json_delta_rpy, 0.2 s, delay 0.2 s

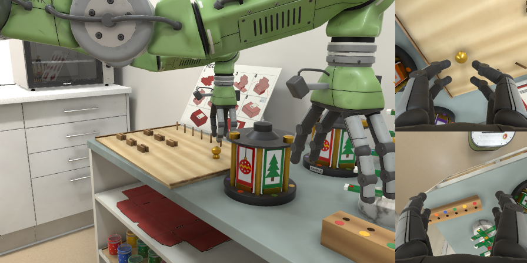R 484 -332 176, 0 0 -100, 0 100 0, 126, tips 18 -74 147, 18 74 147, -18 74 147, -18 -74 147. L 553 220 81, 0 0 -100, 16 99 0, 39, tips 19 28 147, 18 -28 147, -18 -27 147, -18 27 147. Base. Camera 135 -702 353, 33 91 -25, 94 -34 1

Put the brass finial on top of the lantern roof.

{"left": {"position": {"x": 0.3, "y": -0.6, "z": -14.5}}}
